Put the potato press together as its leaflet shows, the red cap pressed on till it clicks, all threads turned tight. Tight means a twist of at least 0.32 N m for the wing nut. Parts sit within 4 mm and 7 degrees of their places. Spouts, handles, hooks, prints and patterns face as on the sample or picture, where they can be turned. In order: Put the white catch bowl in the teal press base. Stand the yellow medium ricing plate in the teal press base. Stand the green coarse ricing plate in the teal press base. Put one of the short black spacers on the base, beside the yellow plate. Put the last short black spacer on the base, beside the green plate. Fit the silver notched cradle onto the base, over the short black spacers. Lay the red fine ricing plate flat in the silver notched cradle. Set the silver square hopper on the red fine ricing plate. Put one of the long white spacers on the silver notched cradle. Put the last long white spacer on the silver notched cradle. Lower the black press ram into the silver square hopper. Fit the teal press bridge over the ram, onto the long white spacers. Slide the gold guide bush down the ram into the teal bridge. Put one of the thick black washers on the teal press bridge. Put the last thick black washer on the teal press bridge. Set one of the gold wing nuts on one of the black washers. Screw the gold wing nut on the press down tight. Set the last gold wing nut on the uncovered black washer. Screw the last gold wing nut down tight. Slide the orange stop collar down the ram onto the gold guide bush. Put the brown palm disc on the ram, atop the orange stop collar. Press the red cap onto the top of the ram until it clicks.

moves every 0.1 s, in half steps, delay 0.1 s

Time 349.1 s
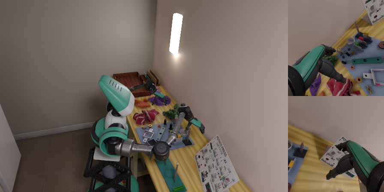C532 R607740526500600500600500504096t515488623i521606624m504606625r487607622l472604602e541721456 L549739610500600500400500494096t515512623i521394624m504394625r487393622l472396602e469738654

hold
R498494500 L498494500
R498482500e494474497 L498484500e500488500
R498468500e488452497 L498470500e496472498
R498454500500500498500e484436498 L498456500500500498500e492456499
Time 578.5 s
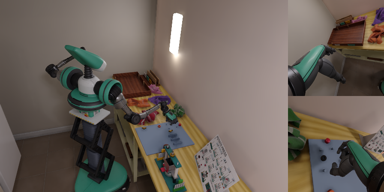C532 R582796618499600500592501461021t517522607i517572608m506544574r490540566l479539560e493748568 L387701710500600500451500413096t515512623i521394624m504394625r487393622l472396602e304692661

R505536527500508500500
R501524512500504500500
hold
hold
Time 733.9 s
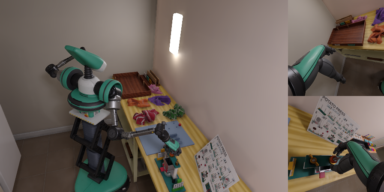C532 R564753485499600502598502481039t515519624i524573626m507573626r490540561l479539555e466737508 L386701710500600500451500413096t515512623i521394624m504394625r487393622l472396602e304692661

Rr500500502l500500502
Rr500500502
Rr500500502l500500502
Rr500500502
Rr500500502l500500502
hold
R500492500
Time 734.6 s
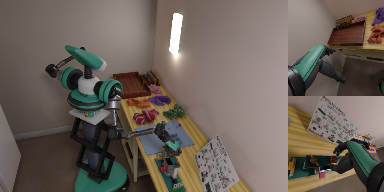C532 R564753485499600502598502481039t515520624i524573626m507573626r490540565l478539559e466737508 L386701710500600500451500413096t515512623i521394624m504394625r487393622l472396602e304692661

R500470500
R501450508t500497500i500503500m500503500
R502452534t500491500i500509500m500509500
R501470563t500486500i500514500m500514500
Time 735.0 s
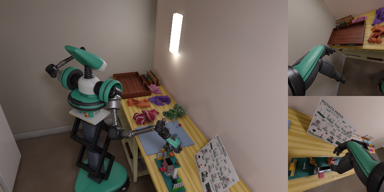C532 R565745488499600502598502481046t515516625i524577626m507577626r490540566l478539559e468735506 L386701709500600500451500413096t515512623i521394624m504394625r487393622l472396602e304692661

R502500585t500487500i500513500m500513500
R501524597
R500534601
R500534601502498500500
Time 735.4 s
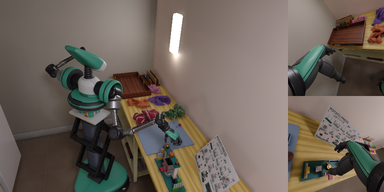C532 R565748508499600502598502481071t515504625i524590626m507590626r490540566l478539559e467739511 L386701710500600500451500413096t515512623i521394624m504394625r487393622l472396602e304692661

R502534601t500499500e496518520
R503534599
R501536599
R501540597
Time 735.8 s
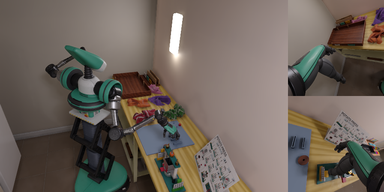C532 R565756529499600502598502481072t515503625i524590626m507590626r490540566l478539559e466743516 L386701710500600500451500413096t515512623i521394624m504394625r487393622l472396602e304692661

R502550591500498500500
R501566577
R501582559
R500594538e478514520
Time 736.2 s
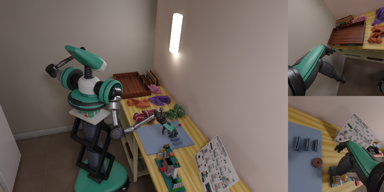C532 R565769546498600501598502482072t515503625i524590626m507590626r490540566l478539559e465748521 L386701710500600500451500413096t515512623i521394624m504394625r487393622l472396602e304692661

R500596520e474510513
R499592506
R500582502
R500566500
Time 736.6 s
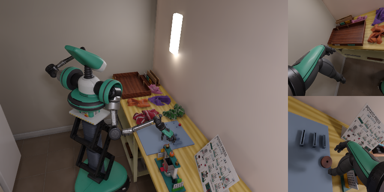C532 R565789549498600502598502482072t515503625i524590626m507590626r490540566l478539559e461750524 L386701710500600500451500413096t515512623i521394624m504394625r487393622l472396602e304692661

R500550500e495496491
R500536500e503488478
Re502490482
R500504500
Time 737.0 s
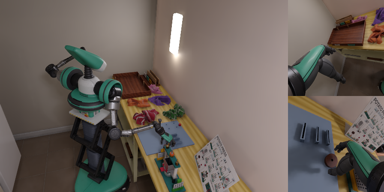C532 R565797549498600502598502482072t515503625i524590626m507590626r490540566l478539559e461749523 L386701710500600500451500413096t515512623i521394624m504394625r487393622l472396602e304692661

hold
hold
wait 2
R500512498500500498500
R498524498498500498500
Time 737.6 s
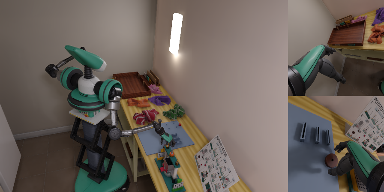C532 R565797549499600502598501482072t515503625i524590626m507590626r490540566l478539559e461749522 L386701710500600500451500413096t515512623i521394624m504394625r487393622l472396602e304692661

R498528498
R498522500
R500514500
R500504500
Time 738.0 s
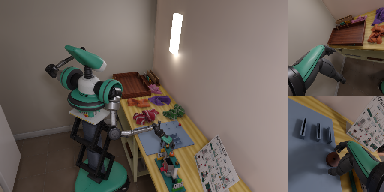C532 R565802548500600501598501482072t515503625i524590626m507590626r490540566l478539559e460749523 L386701710500600500451500413096t515512623i521394624m504394625r487393622l472396602e304692661

hold
Rt500502500i500499500m500497500
Rt500504500i500497500m500495500
Rt500504500
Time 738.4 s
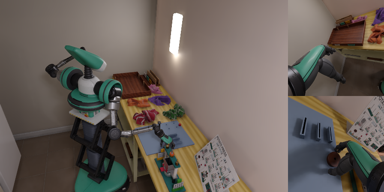C532 R565803548500600501598501482070t515504625i524589626m507589626r490540566l478539559e460749523 L386701710500600500451500413096t515512623i521394624m504394625r487393622l472396602e304692661

Rt500504500i500497500m500495500
Rt500504500i500497500m500495500
Rt500504500i500497500m500495500
Rt500504500i500496500m500494500
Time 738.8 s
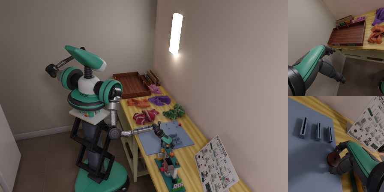C532 R565803548500600501598501482060t515509625i524585626m507582626r490540566l478539559e460749523 L386701710500600500451500413096t515512623i521394624m504394625r487393622l472396602e304692661

Rt500504500i500496500m500494500
R500500500t500504500i500496500m500494500
Rt500499500i500496500m500499500
Ri500495500
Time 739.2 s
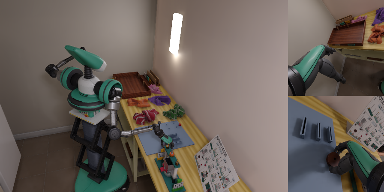C532 R565803548500600501598501482052t515512625i524580626m507577626r490540566l478539559e460749523 L386701710500600500451500413096t515512623i521394624m504394625r487393622l472396602e304692661

Ri500494500m500500499
Ri500494500
Ri500494500
Rt500505500i499498500m500498500
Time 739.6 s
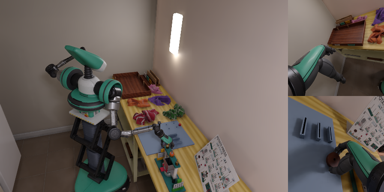C532 R565803548500600501598501482051t515509625i524574626m506577625r490540566l478539559e460749523 L386701710500600500451500413096t515512623i521394624m504394625r487393622l472396602e304692661

Rt501512499i499497499m500495499r500500498l501500498
Rt501518498i499494498m500493498r500500497
Rt501515498i499492498l501501497
Rt501516498i499490498m500492498r500500497
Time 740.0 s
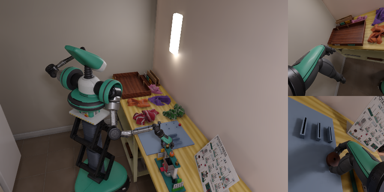C532 R565803548500600501598501482047t515513624i524575625m506575625r490540563l479540557e460749523 L386701710500600500451500413096t515512623i521394624m504394625r487393622l472396602e304692661

Rr500500497l501500498
Rr500500497l500500498
hold
Rr500500497l500500498
R500494500
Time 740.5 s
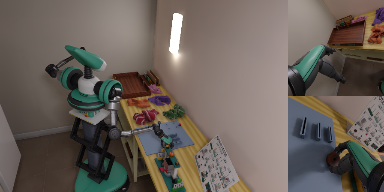C532 R565803548500600501598501482047t515513624i524574625m506575625r491540560l479540554e460749523 L386701710500600500451500413096t515512623i521394624m504394625r487393622l472396602e304692661

R500472500r499501498l500501498
R500446500
R500420500
R500400500t500516498m500493499r500501499l500501499
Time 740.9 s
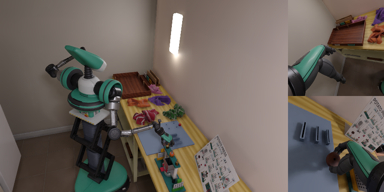C532 R565792548500600501598500482047t515512624i524574625m506575625r490541557l478541552e460748522 L387701710500600500451500413096t515512623i521394624m504394625r487393622l472396602e304692661

R500390500e521484478
R500388496e527482477
R501386492r500502499e533482480
R499388488e536482484
